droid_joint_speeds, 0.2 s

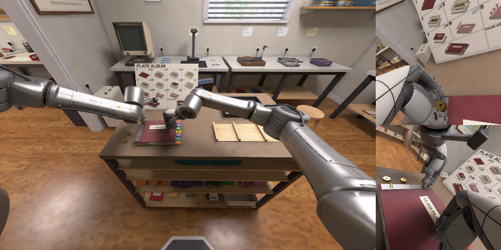R joints 72 31 -65 86 -118 51 -146, 634 108 43, 0 18 -98, 76 63 12, 0, tips 22 48 87, 18 54 135, 7 47 80, -11 44 72. L joints 94 61 -109 113 54 -70 119, 688 261 55, 1 -2 -100, -83 -56 1, 31, tips 15 -27 134, 25 -73 136, 7 -74 136, -11 -43 71. Torso joints 691. Base. Head 0 42. Camera 138 0 516, 74 0 -67, 0 -100 0

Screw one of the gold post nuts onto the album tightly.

[0.00, 0.00, 0.00, 0.00, 0.00, 0.00, 0.00, 1.00, 0.000, 0.000, 0.000, 0.000, 0.000, 0.000, 0.000, 0.000, 0.000, 0.000, 0.000, 0.000, 0.04, -0.58, 0.23, -0.59, 1.17, -1.12, 1.48, 0.78, 0.001, -0.005, -0.004, 0.001, 0.013, 0.000, 0.000, 0.014, 0.000, 0.000, 0.000, 0.000, 0.002, 0.000, 0.000, 0.00, 0.00, 0.00]
